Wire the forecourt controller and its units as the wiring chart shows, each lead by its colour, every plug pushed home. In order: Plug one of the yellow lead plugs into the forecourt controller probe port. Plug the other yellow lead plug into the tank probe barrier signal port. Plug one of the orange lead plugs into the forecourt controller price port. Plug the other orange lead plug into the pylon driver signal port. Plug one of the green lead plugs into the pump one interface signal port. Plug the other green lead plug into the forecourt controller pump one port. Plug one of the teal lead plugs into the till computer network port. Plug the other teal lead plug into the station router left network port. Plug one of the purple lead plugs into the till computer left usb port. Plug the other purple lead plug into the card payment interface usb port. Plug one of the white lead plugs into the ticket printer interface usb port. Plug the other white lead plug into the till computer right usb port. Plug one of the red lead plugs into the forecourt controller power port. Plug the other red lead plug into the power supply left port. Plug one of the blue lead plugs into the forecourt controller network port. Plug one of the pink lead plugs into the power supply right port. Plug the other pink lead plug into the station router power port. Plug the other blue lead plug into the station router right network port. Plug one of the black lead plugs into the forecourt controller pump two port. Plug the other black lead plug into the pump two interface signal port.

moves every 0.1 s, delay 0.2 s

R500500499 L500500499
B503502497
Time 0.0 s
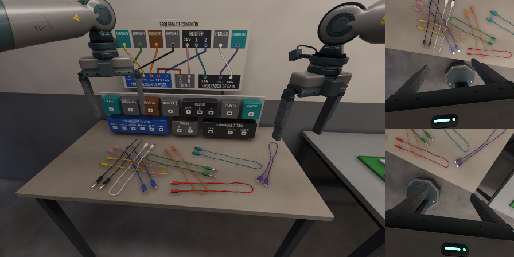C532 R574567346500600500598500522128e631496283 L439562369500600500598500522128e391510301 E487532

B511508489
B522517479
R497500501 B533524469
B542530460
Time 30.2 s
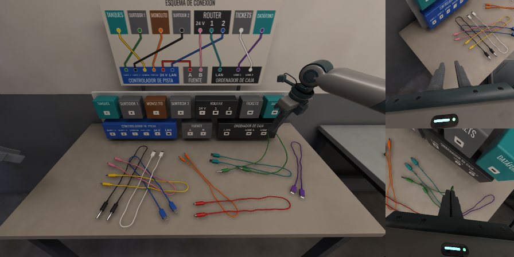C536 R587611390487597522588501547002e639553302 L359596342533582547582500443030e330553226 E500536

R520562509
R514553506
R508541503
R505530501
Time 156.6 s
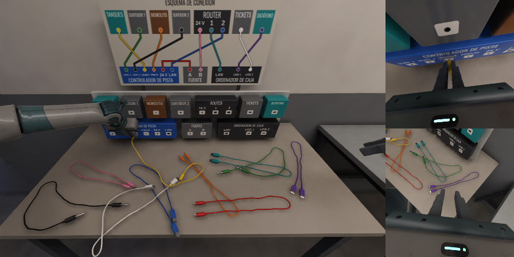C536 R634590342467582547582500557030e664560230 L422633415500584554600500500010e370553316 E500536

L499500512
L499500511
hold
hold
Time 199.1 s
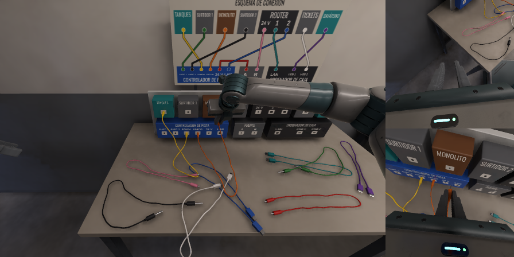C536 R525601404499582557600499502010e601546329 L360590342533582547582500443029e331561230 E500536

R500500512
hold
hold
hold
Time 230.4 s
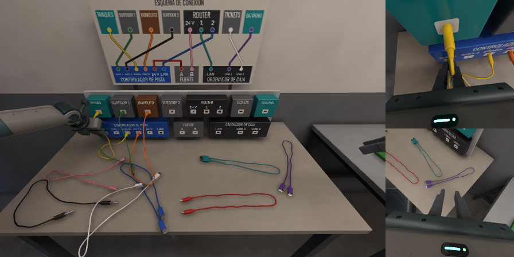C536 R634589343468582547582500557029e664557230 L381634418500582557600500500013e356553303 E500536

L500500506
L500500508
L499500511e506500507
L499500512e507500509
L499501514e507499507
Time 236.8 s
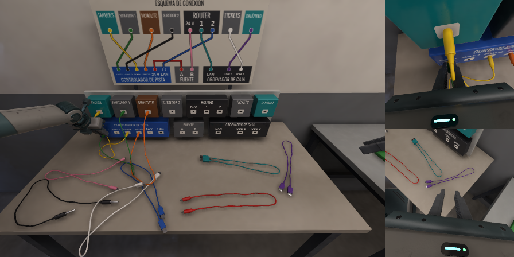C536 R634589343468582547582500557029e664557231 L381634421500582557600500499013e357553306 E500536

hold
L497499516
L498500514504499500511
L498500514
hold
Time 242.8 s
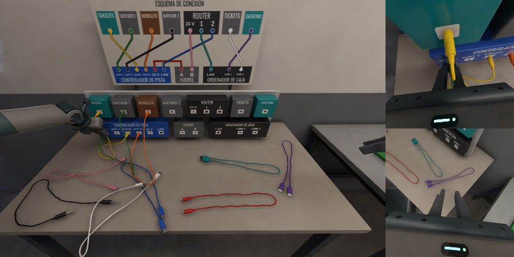C536 R634589343468582547582500557029e664557231 L381634421500582557600500499013e358553306 E500536

hold
L499500516
L499500514
hold
L500500514
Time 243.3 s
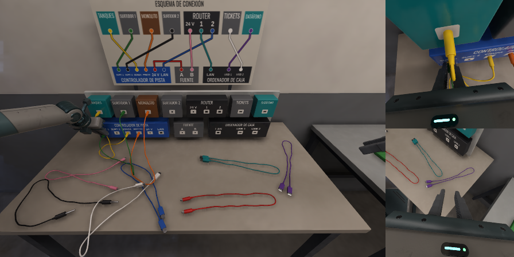C536 R634589343468582547582500557029e664557231 L381634421500582557600500500013e358553306 E500536

hold
hold
L500501514
L500501513503500500511
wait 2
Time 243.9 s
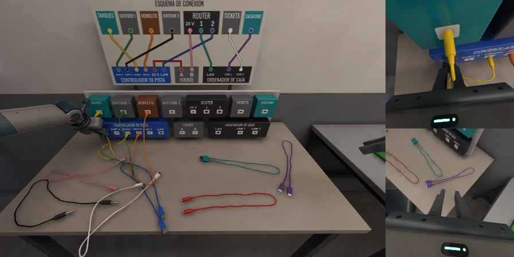C536 R634589343468582547582500557029e664557231 L380633421500582557600500500022e357553305 E500536

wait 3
L500501512
L500501510
L500501507
hold
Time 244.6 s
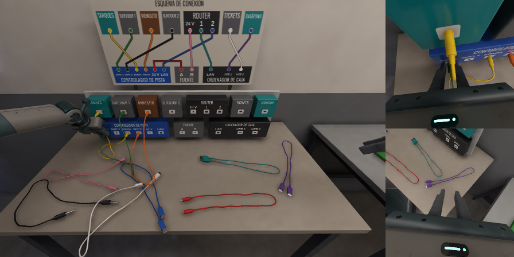C536 R634589343468582547582500557029e664557231 L381633421500582557600500500024e357553305 E500536

L500501507503500501476
hold
hold
hold
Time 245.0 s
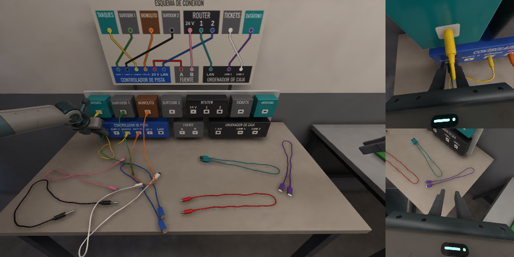C536 R634589343468582547582500557029e664557230 L381633420500582558600500500014e357553304 E500536

L500501507
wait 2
L500501504
L500501500
L500502494
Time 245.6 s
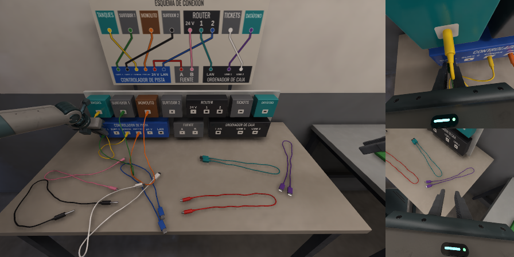C536 R634589343468582547582500557029e664557230 L381633420500581558600500500013e357553304 E500536

L500502487
L500502479e488495484
L501501469
L499500452498500499500
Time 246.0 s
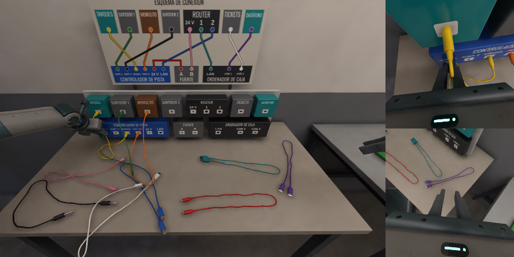C536 R634590342468582547582500557029e664557229 L381633418499579561600501500013e354553300 E500536

L496498442
L491494443
L488494448
L487494456
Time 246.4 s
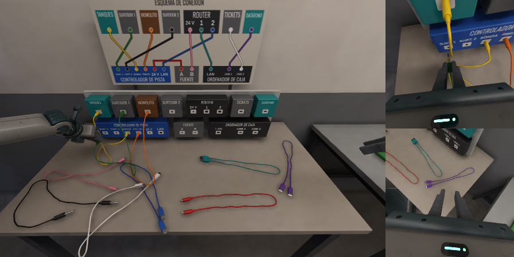C536 R634589342468582547582500557029e664557229 L380633402500580560600500500013e346552288 E500536

L487493464e483499465
L489494473
L492496481
L495499488
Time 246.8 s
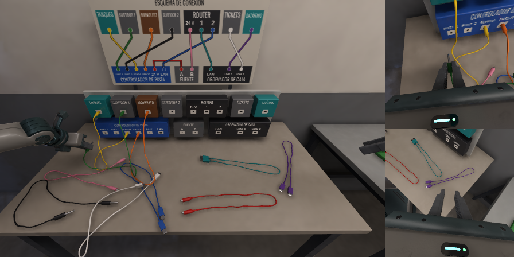C536 R634590343468582547582500557029e664557229 L375631389500580560600500500013e339553276 E500536

hold
hold
hold
hold
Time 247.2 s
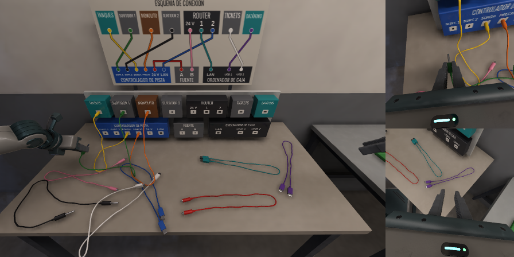C536 R634590343468582547582500557029e664557229 L374631386500580560600500500013e338553273 E500536

L500500505
L499501512499500500500
L499503522498500500500
L498505530498500500500
L498505536498500500500
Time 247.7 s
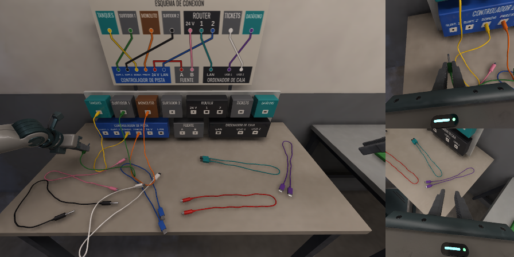C536 R634590343468582547582500557029e664557229 L374631390500581559600500500013e339553276 E500536

L499505538498500500500e520496537
L502504539e522496538
L506503538499500501500
L512503530
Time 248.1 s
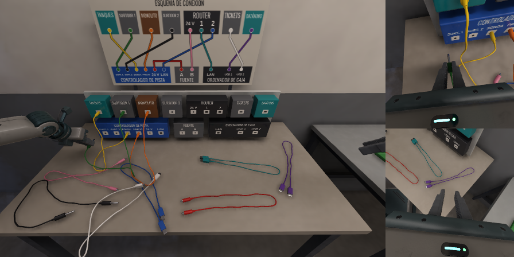C536 R634590342468582547582500557029e664557229 L374633402501583556600500500013e346552288 E500536

L518501520
L518501510
L515500504
hold
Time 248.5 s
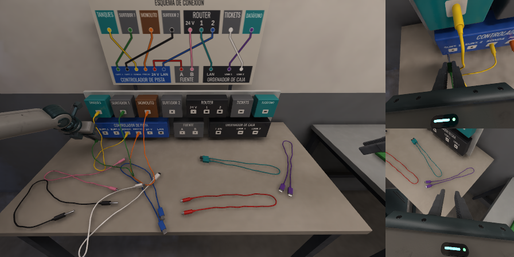C536 R634590342468582547582500557029e664557229 L379633411500583556600501500013e351551297 E500536

L504500499
L501500499500500499500
hold
hold
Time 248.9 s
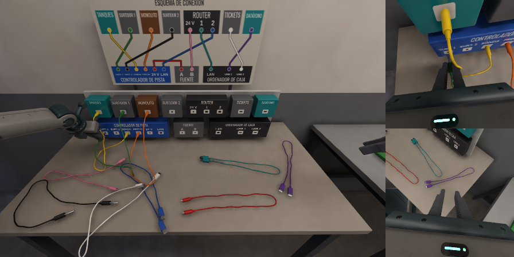C536 R634590342468582547582500557029e664557229 L381634411500583556600500500013e352552298 E500536

hold
L500499500
L500499502
L500499505
L500500506
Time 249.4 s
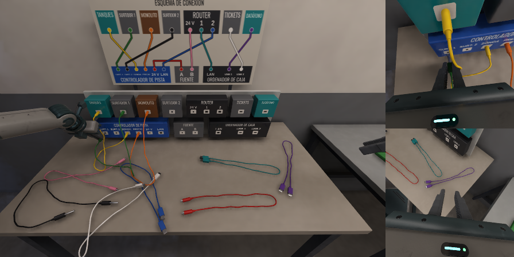C536 R634590342468582547582500557029e664557229 L381633411500583556600500500013e352552298 E500536

L499500507
L500500507
L500499507
L499499507
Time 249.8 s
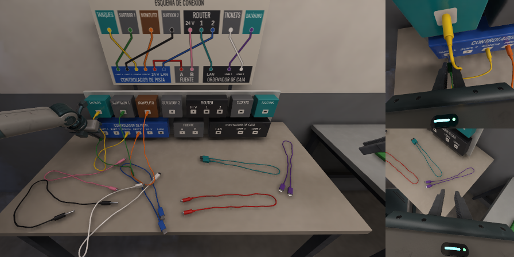C536 R634590342468582547582500557029e664557229 L381634414500583556600500500013e353552299 E500536

L499500506
L499500507
L499500506
L499500505
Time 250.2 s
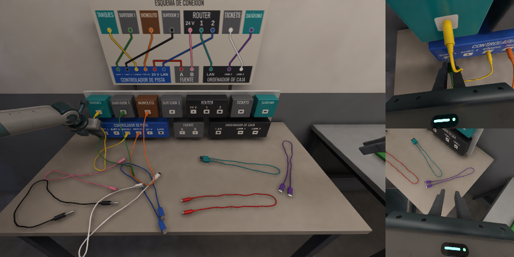C536 R634590342468582547582500557029e664557229 L381634416501583555600500499013e355552302 E500536

hold
hold
hold
L499500500500500500510
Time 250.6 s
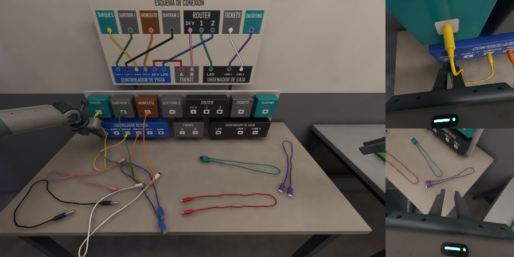C536 R634590342468582547582500557029e664557229 L381634417501583556600500499013e356553302 E500536

L499500500500500500507
L500500499
L500500497
L500499495
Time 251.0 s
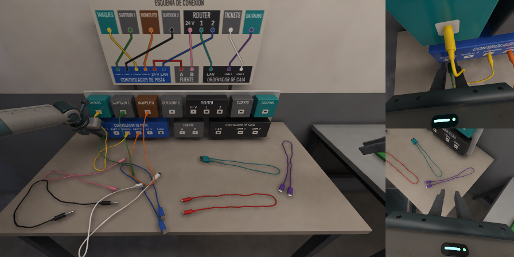C536 R634590342468582547582500557029e664557229 L381634417501583556600500499020e356553302 E500536

L500500494e498497497
L500500494e498496497
hold
hold
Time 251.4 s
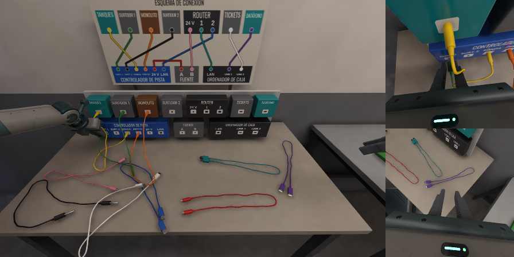C536 R634590342468582547582500557029e664557229 L381633416500583556600500499020e355552302 E500536

hold
L500500499500499500479
hold
hold
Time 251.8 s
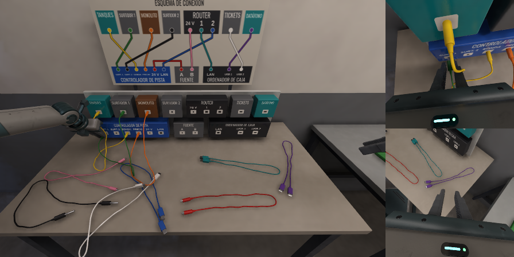C536 R634590342468582547582500557029e664557229 L381634415500583556600500500014e355552301 E500536

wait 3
L500500500
L500500503
L500500505
L499500507
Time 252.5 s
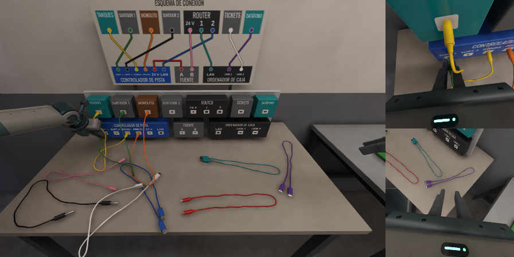C536 R634590342468582547582500557029e664557229 L381634416500583556600500500013e355552301 E500536

L499500509501500500500
L499500510
L499500512
L499500512
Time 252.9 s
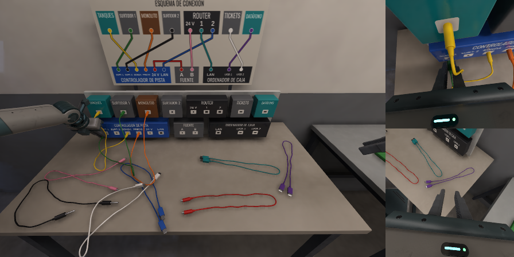C536 R634590343468582547582500557029e664557230 L381634417500584555600500500013e356552303 E500536

L499500510
L500500508
hold
hold
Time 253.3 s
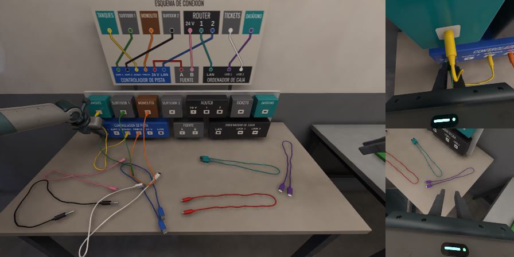C536 R634590343468582547582500557029e664557230 L381634419500584555600500500013e358553305 E500536

R498501501 L499500506
R489503504 L499500503501500500500
R476506508500499500500 L500500499501500500516
R458509514500497500500 L500500499500500500500
R444512518500495500500 L500498498
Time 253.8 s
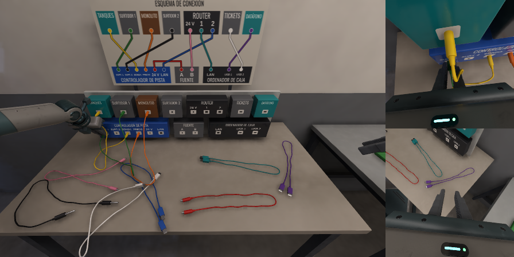C536 R634590343468582547582500557029e664557230 L381634419500584554600500500013e358553305 E500536

R433514520500492500500 L499491492
R428516522500490500500 L499479485
R425516523500487500500 L499465474501503500500e481482474
R425517523500486500500 L498454464501507500500e475478464
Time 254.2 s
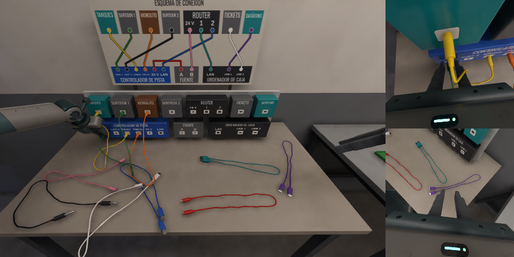C536 R617594348466582545579500561029e664556238 L381633418500584554600500500029e357552304 E500536

R425517523501485501500e486500560 L496449453501511500500
R425517523501484501500 L494449446500513500500
R425517523501484501500 L492454439500515500500
R425518524500483500500e474503566 L490460436500517500500e478500460
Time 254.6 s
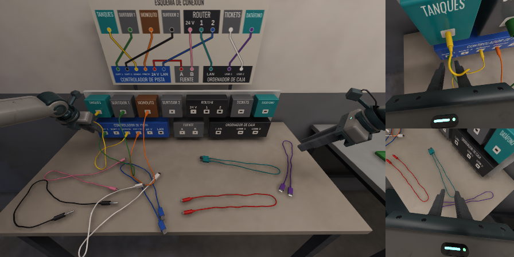C536 R589600358458582538568500574029e660557262 L380618406504583555600501492029e346544288 E500536

R426519524500484500500e469504566 L487465433500519499500e470511431
R426519524500483500500e466505565 L485469430500519499500
R427520523501484500500e461508563 L482473427501519498500
R427521522501484500500e456510562 L481475427501519499500
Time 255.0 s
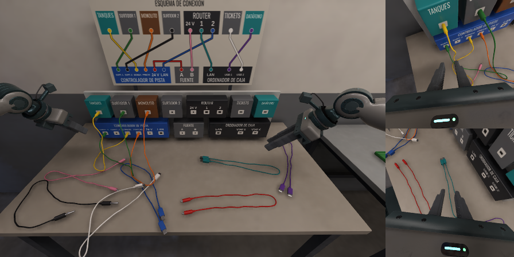C536 R564606367451582529552500585029e650558285 L376604385514583554596501474029e336546266 E500536

R428523523501485501500e453511559 L480478428500518499500
R428525523501485501500 L479480429500517499500e491529440
R430529522500487500500 L479483436500514499500
R434532521501488500500 L481484445500511499500
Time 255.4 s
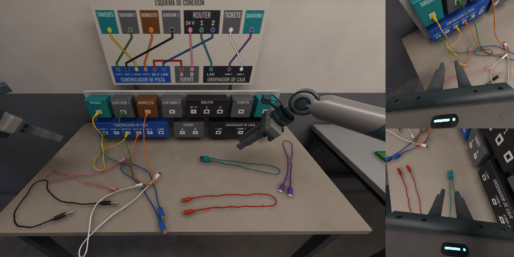C536 R543612374447582521537500593029e640560301 L371596365524582552590501457029e331552249 E500536

R446538517501490500500 L484489458499508500500
R460540513501492500500 L488491470499505500500
R477535508 L493494483499503500500
R489528503501497500500
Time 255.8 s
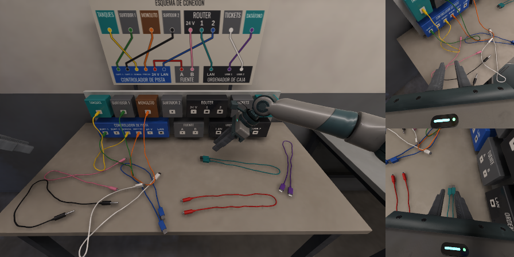C536 R519625382444582512521500598029e619567319 L363591345532582548583500444029e330562232 E500536

R497517501
hold
R501503500
hold
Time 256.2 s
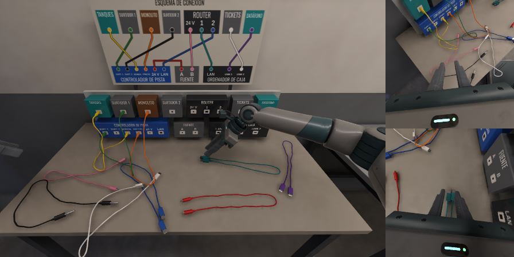C536 R514633384444582510517500599029e616572321 L362590342533582547582500443029e330562230 E500536

hold
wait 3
R502500499
R503500499
hold
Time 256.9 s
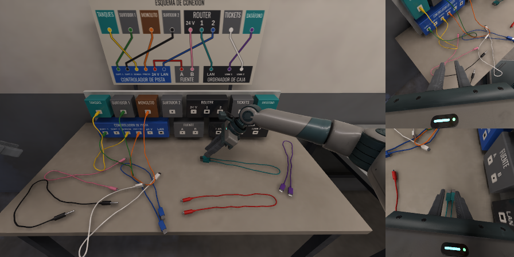C536 R515634384444582510517500598029e616572321 L362590342533582547582500443029e330562231 E500536

hold
hold
R506501498499501497483
R514502496498501492500
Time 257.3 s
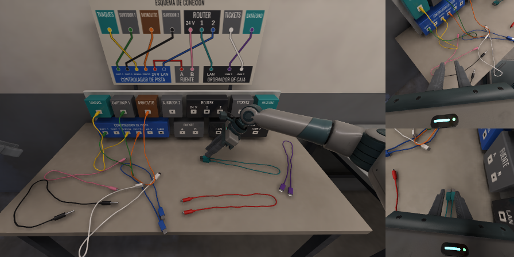C536 R515634384444582510517500598029e616572320 L362590342533582547582500443029e330562231 E500536

R524503495497502486500
R531504493496503482500
R533504493496503481500
R532504493497503481500
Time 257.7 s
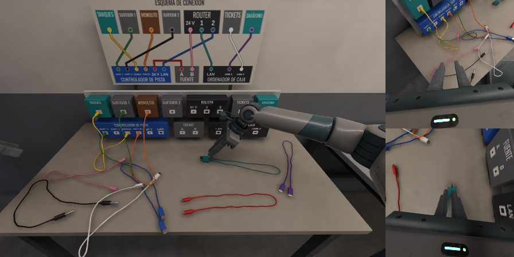C536 R521635382455589509519500598012e616568321 L362590342533582547582500443029e330562231 E500536

R526503495497502485500
R519505496498501489500
R511520497e495502503
R505535498e494512503
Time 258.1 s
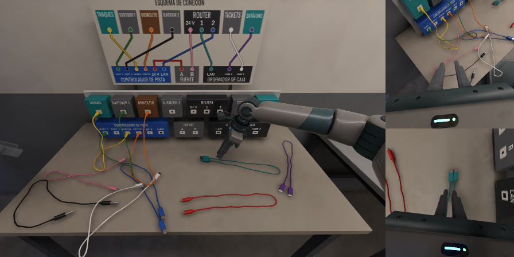C536 R531636381472596506522500597012e614563323 L362590342533582547582500443029e330562231 E500536

R501536499500500499500
R501527499
hold
hold
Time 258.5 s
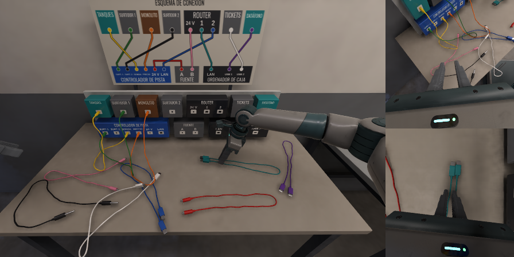C536 R531647380474597506522500598012e613567323 L362590342533582547582500443029e330562230 E500536

hold
hold
R501501499500500500487
hold
hold
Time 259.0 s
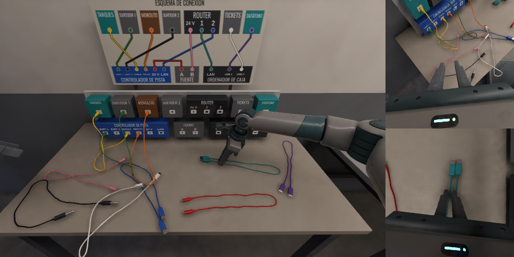C536 R532648380475597506522500597012e613567323 L362590342533582547582500443029e330562231 E500536

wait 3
R506496497
R510490494
R507480489
R497475484
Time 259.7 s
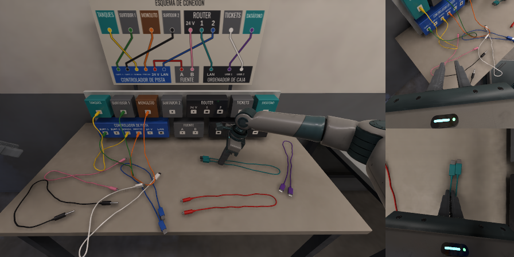C536 R532648380475597506522500598003e613567323 L362590342533582547582500443029e330562231 E500536

R489488485
R486506488
R489519492499500500500 L500500499
R494519496500500500523
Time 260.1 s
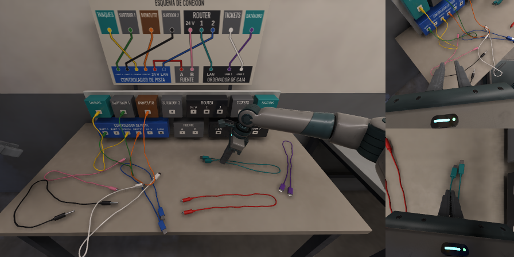C536 R532642376475597506522500597003e616565322 L362590342533582547582500443029e330562231 E500536

R498512498
hold
R501502499500500500500
hold
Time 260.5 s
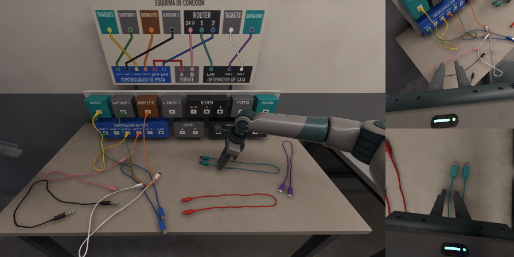C536 R529647375475597506522500597026e614567322 L362590342533582547582500443029e330562230 E500536

hold
hold
R497488497500500501504e500490501
R492475496501500502500e502486500
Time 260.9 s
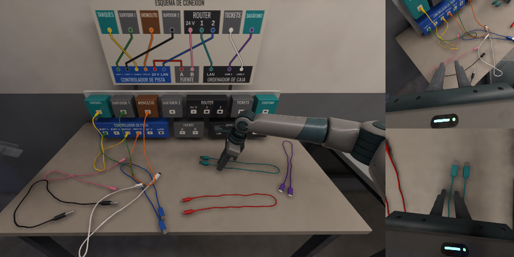C536 R529648375475597506522500597026e614568322 L362590342533582547582500443029e330562230 E500536

R479460500502499510500e505487498
R466454505504497518500
R459461509505496524500
R460474510505496524500
